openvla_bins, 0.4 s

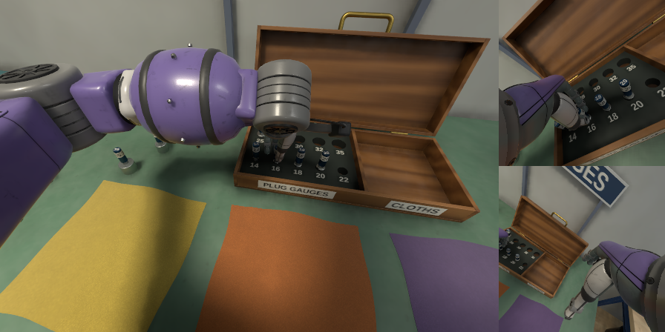R 390 -124 85, 0 66 75, 15 -74 65, 96, tips 15 -12 123, 21 106 124, 4 106 125, -13 107 122. L 68 -31 459, -1 64 77, -15 76 -64, 7, tips 15 -33 125, 20 -56 126, 4 -56 126, -13 -49 122. Base. Head 9 49. Camera 385, 0 -66 -75

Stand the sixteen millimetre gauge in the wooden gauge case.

128 128 128 128 128 128 255 128 128 128 128 128 128 128 128 128 128 128 128 128 128 128 128 128 128 40 128 138 130 128 120 130 128 121 130 128 124 128 128 128 128 128 128
